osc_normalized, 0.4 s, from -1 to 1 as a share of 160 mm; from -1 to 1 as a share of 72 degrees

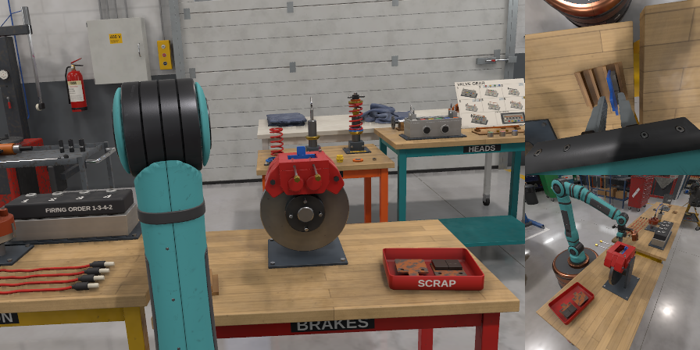R 517 230 841, 0 0 -100, -38 93 0, 20. Base. Camera -517 -306 1322, 93 28 -25, 27 -96 -6

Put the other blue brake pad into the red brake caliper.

[0.004, -0.001, 0.051, 0.000, 0.000, 0.000, 0.99, 0.000, 0.000, 0.000]
